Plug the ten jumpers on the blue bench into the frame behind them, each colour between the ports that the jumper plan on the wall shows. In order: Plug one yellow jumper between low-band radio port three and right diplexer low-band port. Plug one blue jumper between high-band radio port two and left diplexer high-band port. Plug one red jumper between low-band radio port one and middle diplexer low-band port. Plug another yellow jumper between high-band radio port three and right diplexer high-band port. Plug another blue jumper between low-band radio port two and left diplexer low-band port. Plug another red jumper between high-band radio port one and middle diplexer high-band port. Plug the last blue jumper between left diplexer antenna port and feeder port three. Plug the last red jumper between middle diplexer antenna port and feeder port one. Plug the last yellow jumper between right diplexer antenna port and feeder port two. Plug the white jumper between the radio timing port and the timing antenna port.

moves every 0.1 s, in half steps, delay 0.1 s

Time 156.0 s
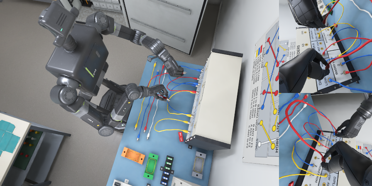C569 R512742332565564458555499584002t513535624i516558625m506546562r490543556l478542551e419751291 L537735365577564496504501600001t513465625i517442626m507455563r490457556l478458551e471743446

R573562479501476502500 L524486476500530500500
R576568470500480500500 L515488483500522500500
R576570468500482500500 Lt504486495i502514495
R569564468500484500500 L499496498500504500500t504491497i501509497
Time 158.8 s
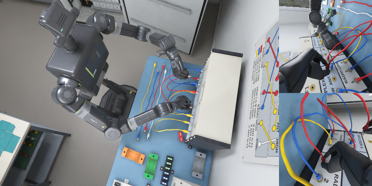C569 R546767322573563474534500594002t514535624i516559626m507545564r490543557l478542552e431741286 L541733360574564481524500597003t514466625i516442625m507455564r490457557l478458552e476738446

R501500496492502473500t500508497i502491497
R498500494490502469500t500510497i502490497
R498498494492502473500t499508498i501492498
R499498496495502483500t500510497i501491497m500500499r500500499
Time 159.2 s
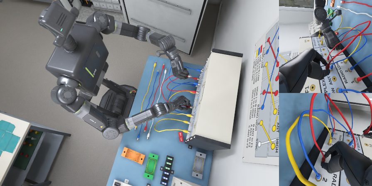C569 R546767322583547470535499594002t514535624i517559626m507545564r490543557l478542552e426746288 L541732360574564481524500597003t514466625i516442625m507455564r490457557l478458552e476738446

Rt500512496i501489496l500500499 L497498499
Rt501513496i502487496
Rt501515495i502486495
Rt502516494i502485494
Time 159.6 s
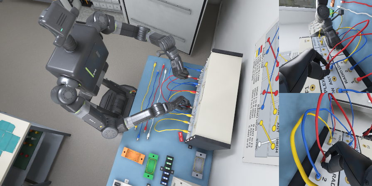C569 R546767322584545469535499594002t514535624i517559625m507545563r490543556l478542551e425747288 L541733360574564481524500597003t514466625i516442625m507455564r490457557l478458552e476738446

hold
Rt502517494i502484494
R503496497501504497500t503527488i504474488l501500501
R507496496501508497500t505535483i506467482
R511496494499508498500 Lt500491497
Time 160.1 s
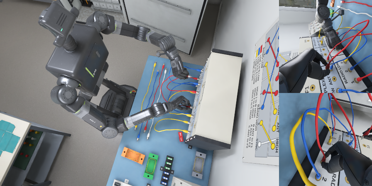C569 R546767322584544467537498593000t513536624i517558625m507545563r490543556l478542551e425748290 L541732360574564481524500597003t514466625i516442625m507455564r490457557l478458552e476738446

R514496491
R515496487l500500499
R517496486
R516496484
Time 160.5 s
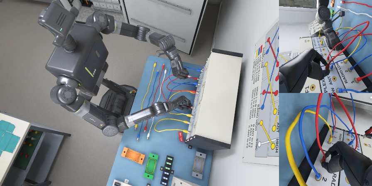C569 R548767321583544466538499592000t513536624i517558625m507545563r490543556l478542551e426747291 L541732360574564481524500597002t512465624i516441625m507455564r490457557l478458552e476738446

R518496484
R520496483
hold
hold
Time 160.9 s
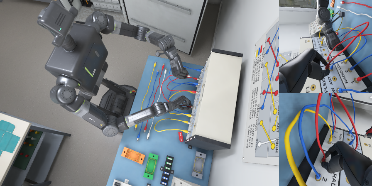C569 R548767321583544466538499592000t513536624i517558625m507545563r490543556l478542551e427747291 L540732360574564481524500597002t512465624i516441625m507455564r490457557l478458552e476738446

R515496487e504498505
R509496489t504525490i504476489e500502506
R505496494t501509497i501491497
R499496498t500499500i500501500
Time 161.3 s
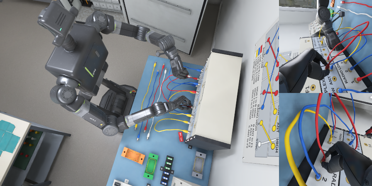C569 R547767321583544466539499592001t513536624i516558625m507545563r490543556l478542551e426748292 L541732360574564481524500597002t512465624i516441625m507455564r490457557l478458552e476738446

R497496499t500499500
R496494501500500500500t500499500i500501500
R487486504502498506500t500498500i500501500
R475474506503496510500t501494500i500505500m500500502r500499501l500499501
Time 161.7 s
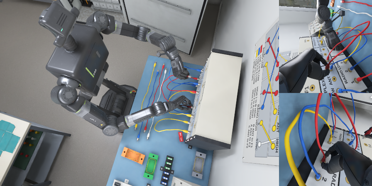C569 R547767322583544466539499592004t513533624i516560625m507545563r490543556l478542551e425748292 L541733359574564481524500597002t512465624i516441625m507455564r490457557l478458552e476738446

R457458511504494511500i499506500m500498504r500499504 Lt502492498
R442448516504494513500t502496500i499504500m500499507l500499504
R431436520505494515500i499501500m500499507r500499507l501498504
R423430522505494515500l501499505
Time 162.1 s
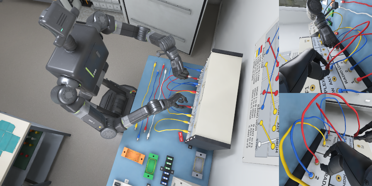C569 R536756325579554471534500594012t515528624i516566625m507543570r490541561l478540554e422748287 L541733360574564481524500597002t513466624i516441625m507455564r490457557l478458552e476738446

R421428523505494515500m500501503r500499504
R423428520505496515500m500500502r500500502l500501503e495494485 L497498497
R429434501504500513500m500500502l500500502e495494483 L492498482
R435444481503504510500r500500501 L486498462
